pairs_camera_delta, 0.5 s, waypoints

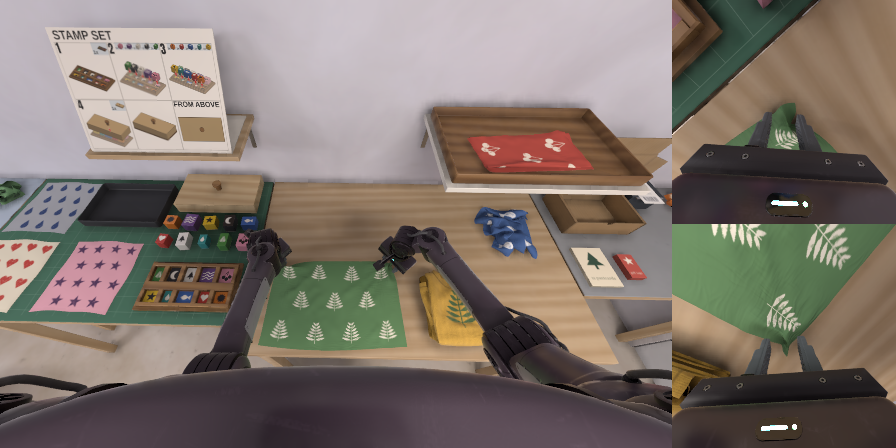R 186 140 891, -4 45 89, -66 -68 32, 38. L -197 143 891, 0 45 89, 70 -63 32, 34. Base. Head 0 55. Camera 1644, 0 -57 -82

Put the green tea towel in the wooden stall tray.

R: position x=-3 y=-11 z=-13 rotation rx=+0.8 ry=+6.1 rz=+13.6 | L: position x=-1 y=-6 z=-15 rotation rx=+0.6 ry=+1.5 rz=+3.5 grip=+4 | base forward=+0 left=+0 turn_left=+0.0
